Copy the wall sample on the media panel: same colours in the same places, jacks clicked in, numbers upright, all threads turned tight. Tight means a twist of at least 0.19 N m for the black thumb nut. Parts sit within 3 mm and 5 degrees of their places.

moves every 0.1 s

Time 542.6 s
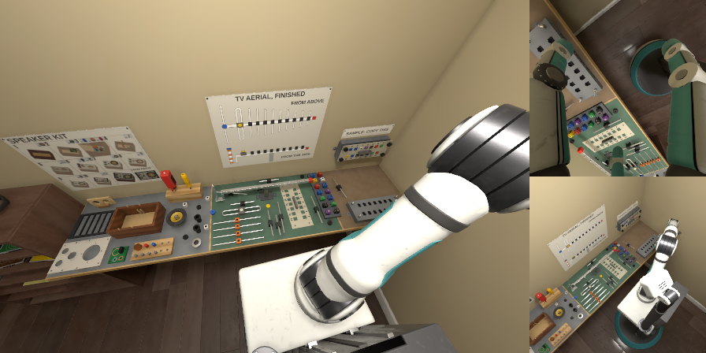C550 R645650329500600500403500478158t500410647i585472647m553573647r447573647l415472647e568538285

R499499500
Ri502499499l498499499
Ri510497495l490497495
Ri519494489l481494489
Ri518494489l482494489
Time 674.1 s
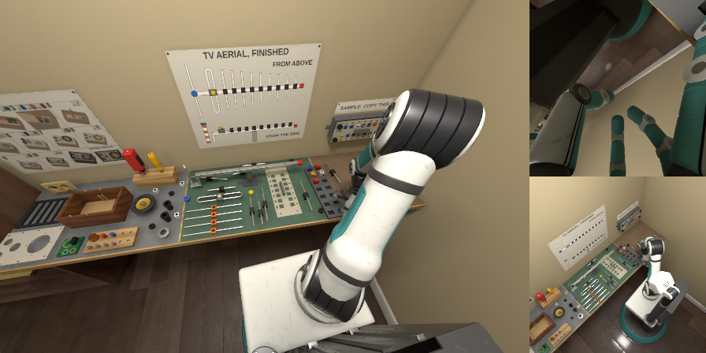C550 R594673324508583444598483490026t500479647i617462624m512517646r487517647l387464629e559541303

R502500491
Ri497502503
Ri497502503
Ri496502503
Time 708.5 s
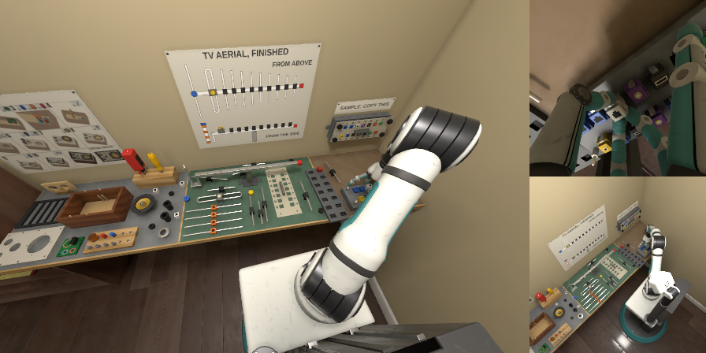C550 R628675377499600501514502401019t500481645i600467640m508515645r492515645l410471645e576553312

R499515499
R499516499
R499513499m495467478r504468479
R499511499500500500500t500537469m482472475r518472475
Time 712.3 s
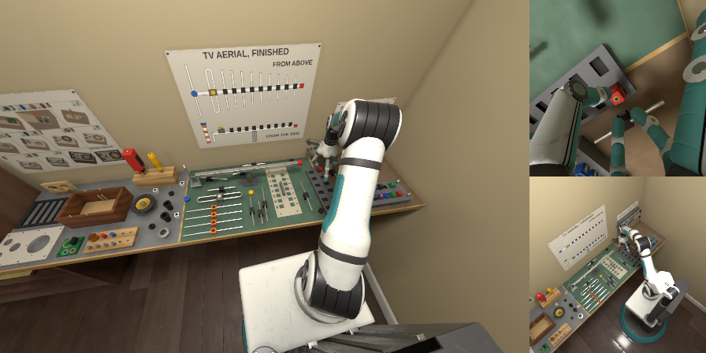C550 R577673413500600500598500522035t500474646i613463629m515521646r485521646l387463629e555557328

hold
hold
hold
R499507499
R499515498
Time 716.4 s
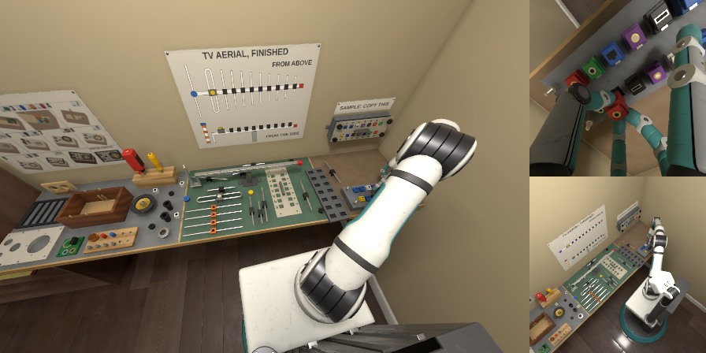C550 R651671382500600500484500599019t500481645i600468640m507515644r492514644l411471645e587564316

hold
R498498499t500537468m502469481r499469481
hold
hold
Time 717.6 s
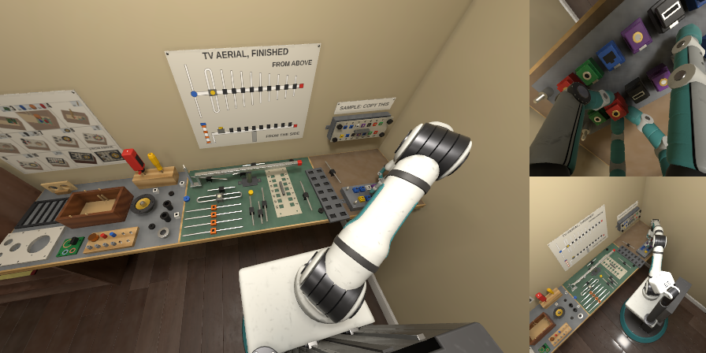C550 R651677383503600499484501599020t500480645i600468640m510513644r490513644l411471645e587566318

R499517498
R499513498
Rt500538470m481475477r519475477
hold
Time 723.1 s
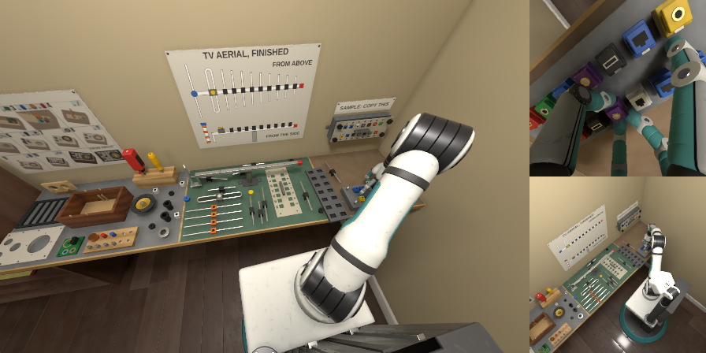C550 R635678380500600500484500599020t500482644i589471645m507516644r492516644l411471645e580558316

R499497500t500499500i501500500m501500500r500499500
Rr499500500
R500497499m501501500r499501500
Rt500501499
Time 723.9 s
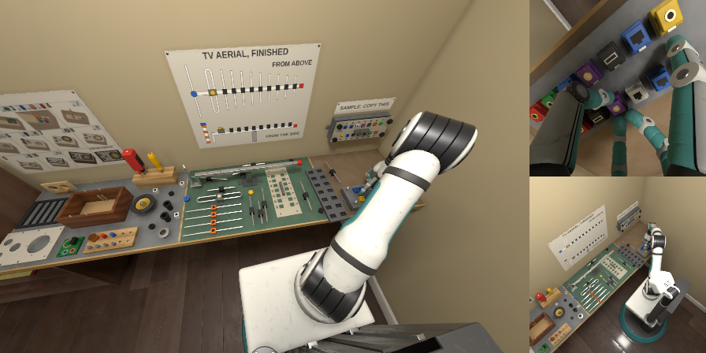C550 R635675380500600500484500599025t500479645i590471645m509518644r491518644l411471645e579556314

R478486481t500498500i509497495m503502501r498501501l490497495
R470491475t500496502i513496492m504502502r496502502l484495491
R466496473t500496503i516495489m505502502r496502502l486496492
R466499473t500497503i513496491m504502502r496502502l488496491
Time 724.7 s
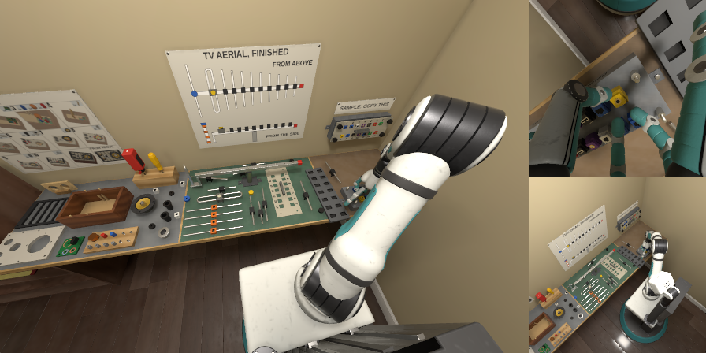C550 R614672363500600500484500599035t500475646i611464630m515521646r485521646l388464630e566543302

Ri502499499
hold
Rl498499498
hold
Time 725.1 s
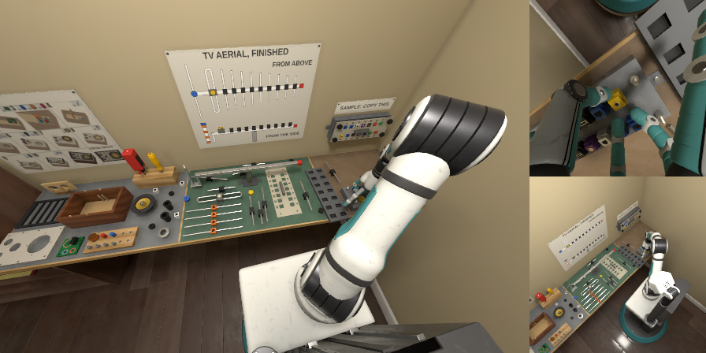C550 R614672363500600500484500599035t500474646i613463629m515521646r485521646l389464631e566543302

Rl498499498
hold
R500500499
hold
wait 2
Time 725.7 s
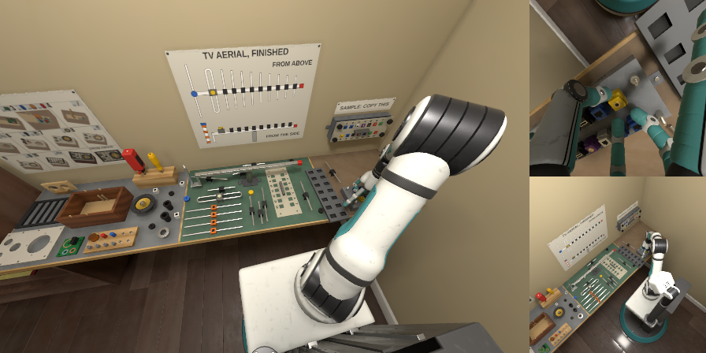C550 R614673362500600500484500599035t500474646i613463629m515521646r485521646l387463629e566543302

R500504500
R500510500
R500512499
R500509499
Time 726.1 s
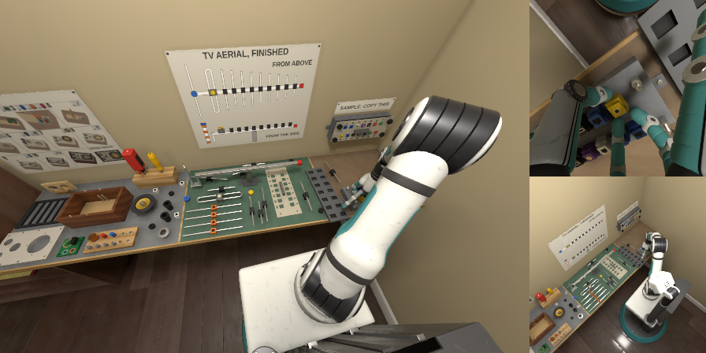C550 R614676363500600500484500599035t500474646i613463629m515521646r485521646l387463629e568544304

R500505499
hold
R499499499
Rt500501500m499499500r501499500
Rt500505500m497496500r503496500
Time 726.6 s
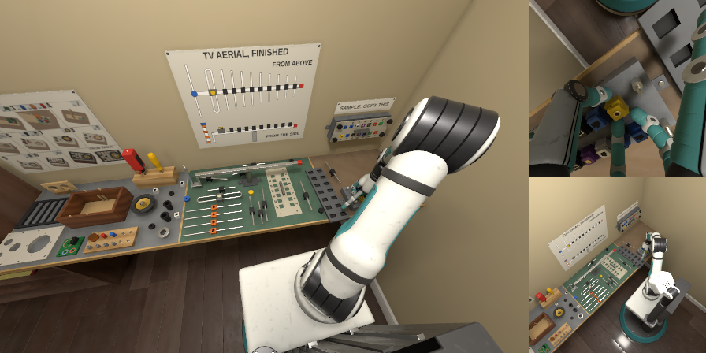C550 R614678363500600500484500599035t500474646i613463629m515521646r485521646l387463629e568545305

Rt500508500m495493500r505493500
Rt500505500m497496500r503496500
Rt500505500m499498500r503495500
Rt500508496i499500501m495493496r504494496l501501501
Rt500524485i496501504m487481487r513482487l503501503
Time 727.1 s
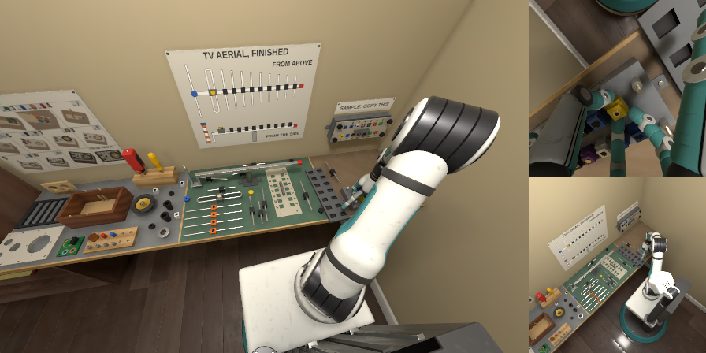C550 R614678363500600500484500599025t500480647i613463629m512517647r488517647l387463629e568545305

Rt500535472i494502505m480472476r519473476l506502505
Rt500534472i493502506l506502505
Rt500534472i494502505m483472476r517472477l506502505
Rt500535471i494502505m484470476r517471476l506502505
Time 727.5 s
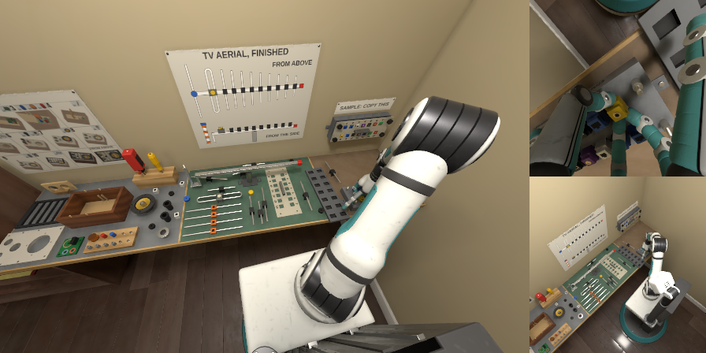C550 R614678362500600500484500599020t500482645i606465635m508517646r491516646l394465635e568545305

R500501500t500536470i494502505m484469475r518470475l506502505
R500504500t500536469i494502504m484469474r518469474l506502504
R500508499
R500511499
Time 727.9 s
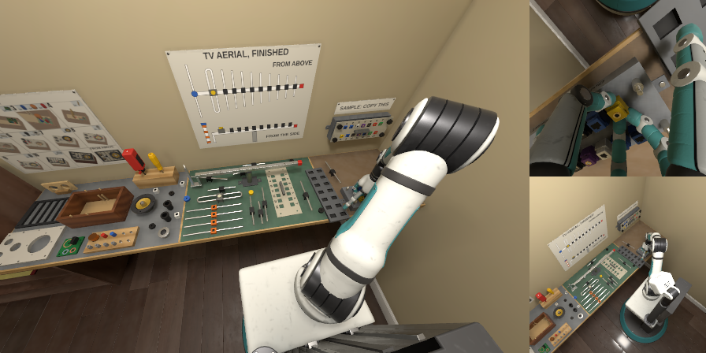C550 R614678363500600500484500599020t500482645i600467640m508516645r491516645l400467640e569545306

R500512499t500537469i497501502m482470474r519470474l505502503
Rt500537469i495502503l506502503
Rl506502503
Ri497501501l504501502
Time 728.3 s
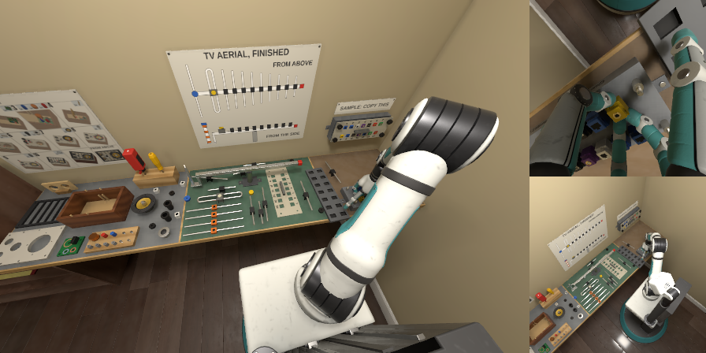C550 R615678363500600500484500599020t500482645i596469642m508516645r492516645l406469643e569545306

R499511500i498501501l504501502
R499506500i498501501
R499501500t500530478i498501501m486476482r515476482
R500499499t500511494i499500500m495491495r506491495l499500500
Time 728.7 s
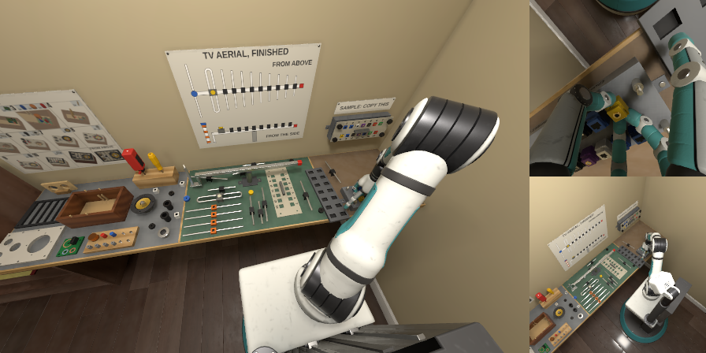C550 R614678363500600500484500599020t500482645i592470644m507516645r492516645l410471645e568545305

Rt500499500i501499499m501500500r500499500l498499499
R500499500i502499499m501500500r499500500
R499498499m501500500r499500500
Rt500501499m501500499r499500499
R500497499t500499499m502502499r498502499
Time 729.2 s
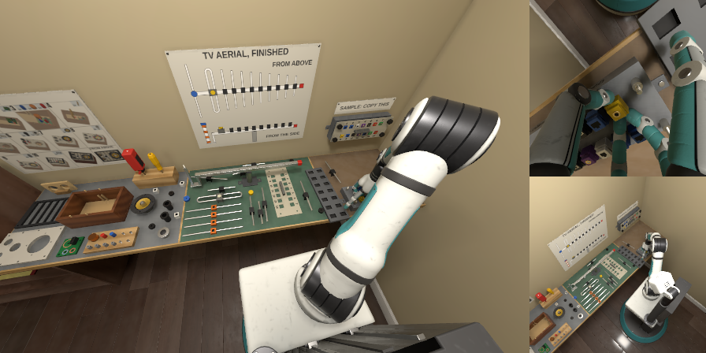C550 R614678363500600500484500599025t500479646i594469643m508518646r491518646l408470644e568545305

R500490499t500498499m503502499r498502499
R499482497500501500500t500501500i519494486m504498501r497498500l479494485
R495477488499507499500t500509497i516495489m498492498r503492498l483495488
R491477477496515498500t500520489i509497494m491483491r510483491l490497493
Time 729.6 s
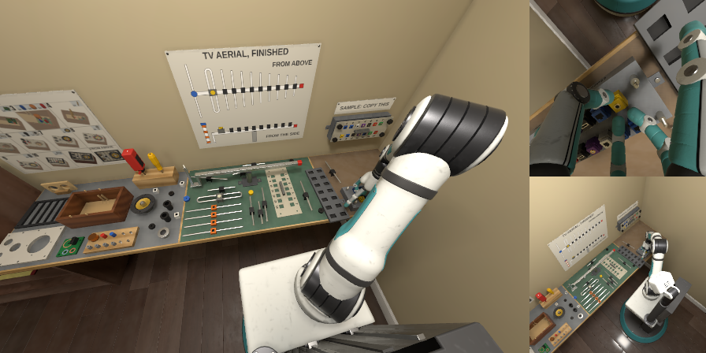C550 R614673362500600500485500599027t500479645i602467638m512518645r488518645l399467638e565542301

R487483468493526497500t500497502i507498494m502501502r498502502l492497494
R485491464490536496500t500492505m504505504r496505504l495498496
R485496463489540494500
R486497463489540491500
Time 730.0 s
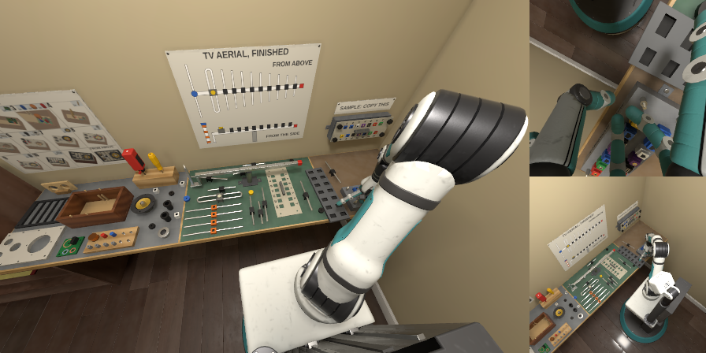C550 R607667346503599485536513593023t500480646i612464630m512516646r489516646l388463630e559537294

R486496463489540490500r499501500
R485496462490541488500
R485496462490541486500
R485496462490540484500
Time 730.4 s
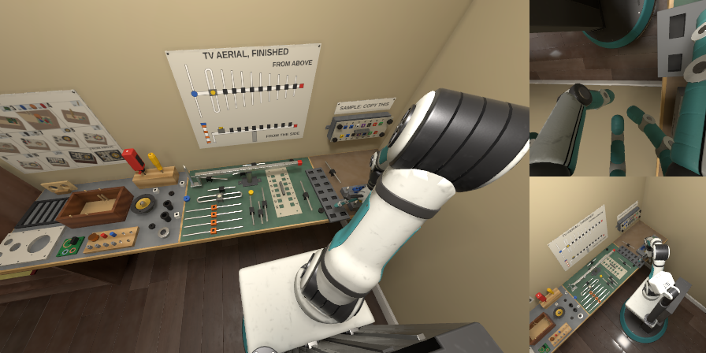C550 R601665329506594468584513553025t500479647i612464629m512517647r488517646l388463629e555535290

R486496462490539482500
R485499463491537481500
R484507468492532482500
R484513476494525486500
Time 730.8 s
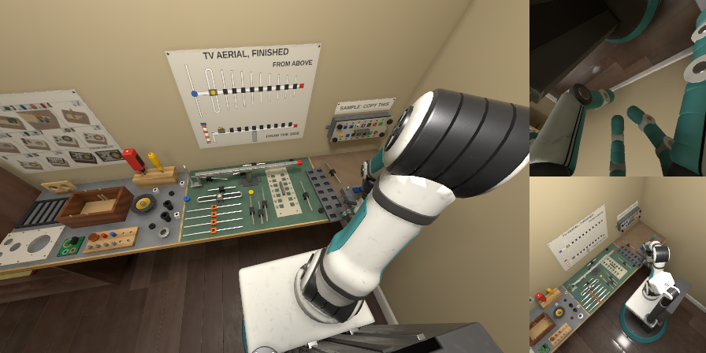C550 R595665313509587451600490501026t500479647i612464629m512517647r488517646l388463629e552534288

R488516488497514492500
R493514496
R497507500
hold
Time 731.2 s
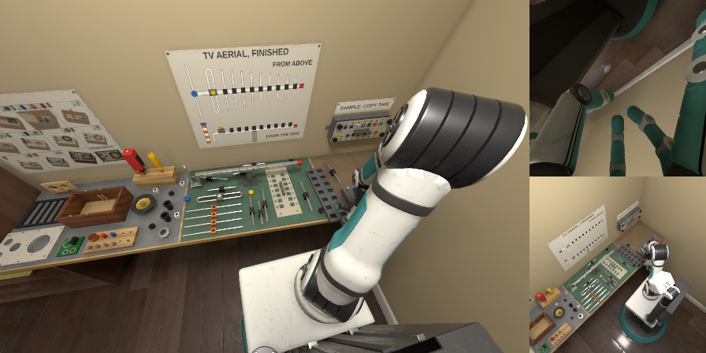C550 R591671310509585448598483489026t500479647i612464629m512517647r488517646l388463629e554535291

hold
R501505500
R500510500
R499510503
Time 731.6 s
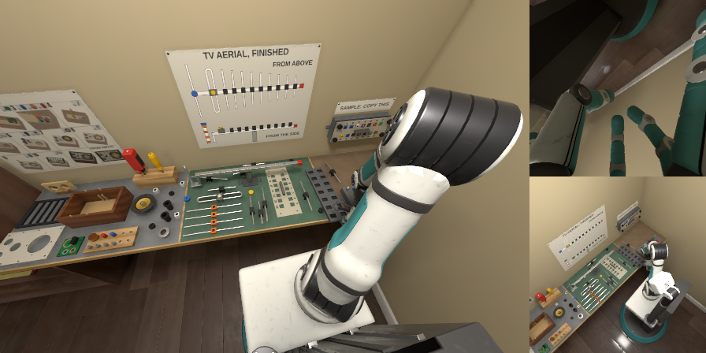C550 R591673310509585448598483490026t500479647i612464629m512517647r488517646l388463629e555536293

R498506507
R498502511
R497500514
R496500518500500501500
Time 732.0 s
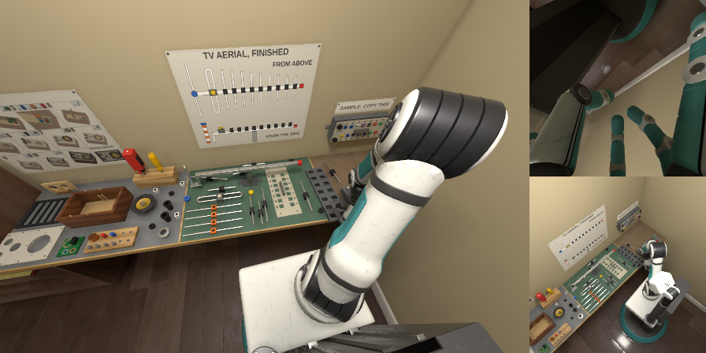C550 R590674314509585448598483490026t500479647i608465633m512517647r488517646l388463629e556538297

R496500522
R495500523i506498495
R495499523i506497494
R495499523i507497493
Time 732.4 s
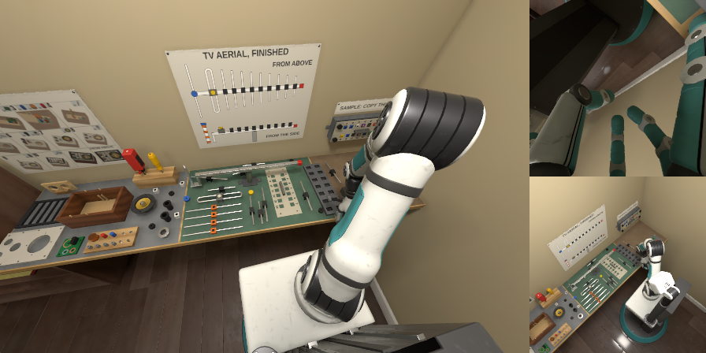C550 R588675322508584447598484490026t500479647i608465633m512517647r488517646l388463629e556540302

R495499523i507497493
R495499522i509497491
R495500521i509497492
R496500518
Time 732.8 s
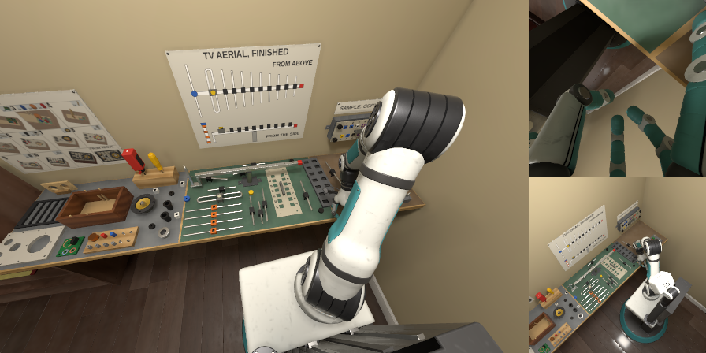C550 R586675333508584447598484490026t500479647i611464631m512517647r488517646l388463629e556542307

R497499512i508497492
R499499506i506498494
hold
hold
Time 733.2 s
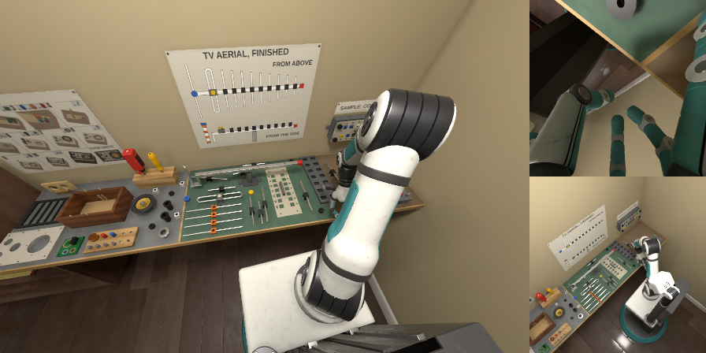C550 R585675336508584447598484490026t500479647i614463628m512517647r488517646l388463629e556543309

hold
hold
hold
Ri502500498
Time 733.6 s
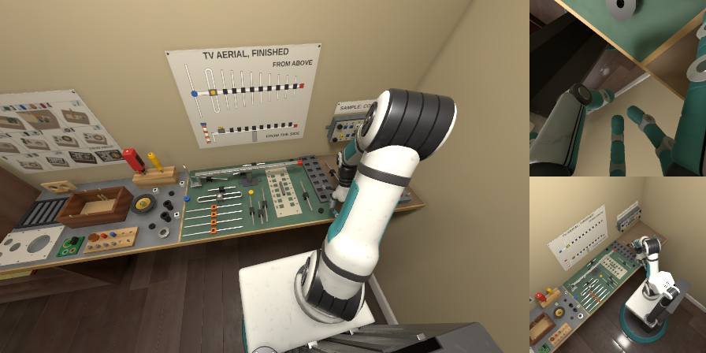C550 R585675336508585447598484490026t500479647i616462626m512517647r488517646l388463629e556543309

hold
Ri501500499
R500499498
R501497495
R502493492i497501503
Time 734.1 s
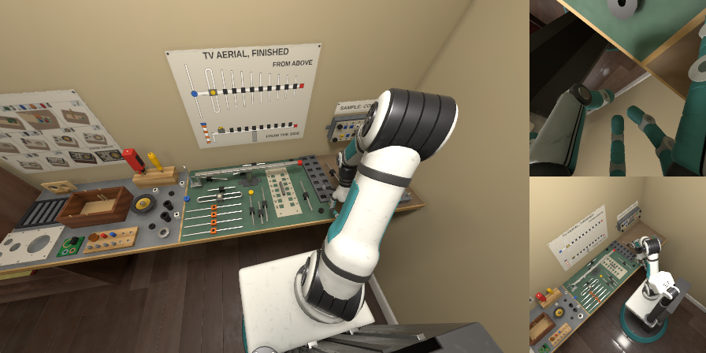C550 R585674335508585447598484490026t500479647i617462625m512517647r488517646l388463629e556543308

R502487494i496501504
R501483497
R500485498
R499487498
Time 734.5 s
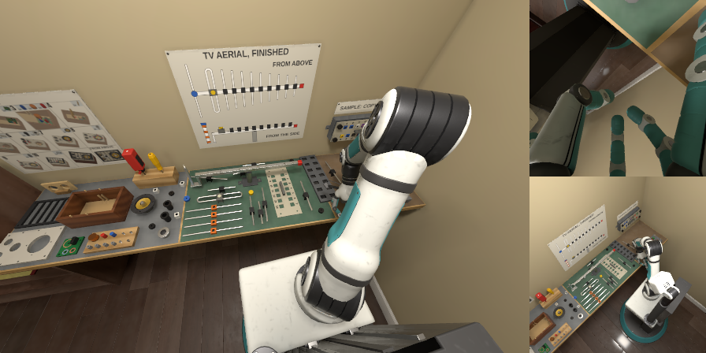C550 R586668334508585448598484490026t500479647i613463629m512517647r488517646l388463629e554540304

R496485498
R488483500501499499500
R474486507506496499500
R462492516511492499500
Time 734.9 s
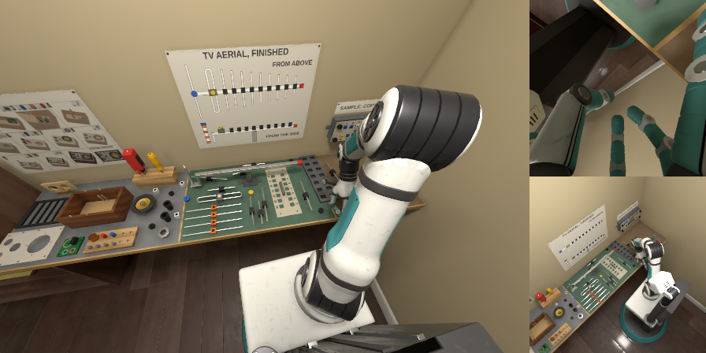C550 R580662335510587451598484492026t500479647i613463629m512517647r488517646l388463629e549537297

R454501523515490498500
R450508526516489498500
R449510528517488498500
R449510529517487497500
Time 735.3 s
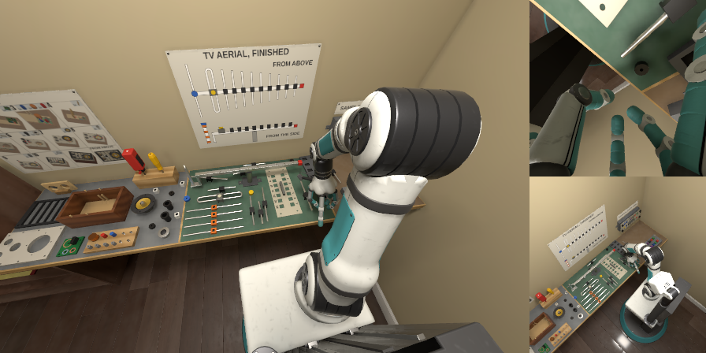C550 R560665347520595475598480504026t500479647i613463629m512517647r488517646l388463629e541534291

R449510529517487496500
R450511529516488496500
R455513528513490496500
R461515528509493497500
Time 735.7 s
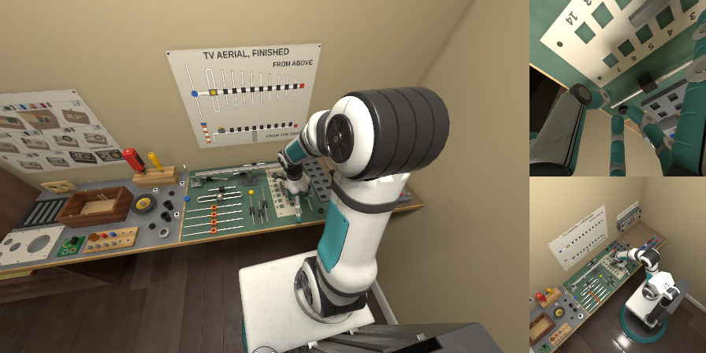C550 R539670361530596500594471516026t500479647i613463629m512517647r488517646l388463629e534535293

R468517529505496499500
R475516527
R483513520
R490508512
